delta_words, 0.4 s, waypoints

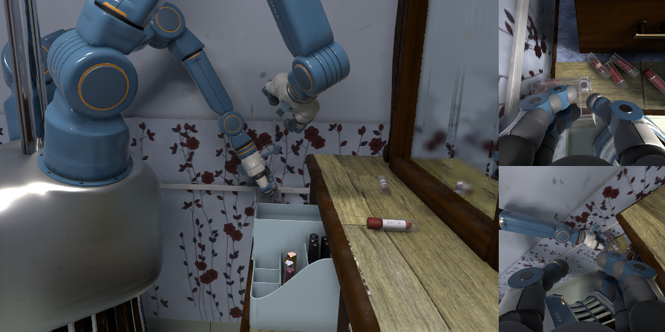R 77 99 884, -18 40 90, 74 66 -15, 33, tips 0 -28 116, 15 27 117, -16 27 117. L 60 360 1148, 50 86 0, 0 0 -100, 9, tips 0 17 116, 15 -16 117, -13 -13 115. Camera 473, 0 25 97, 100 -2 0

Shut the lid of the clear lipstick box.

R down 1 away 1 tipright 1t500500500i500500500m500501500 L right 1 down 14 away 1 tipright 1 open 6t500501500i500499500m495490505
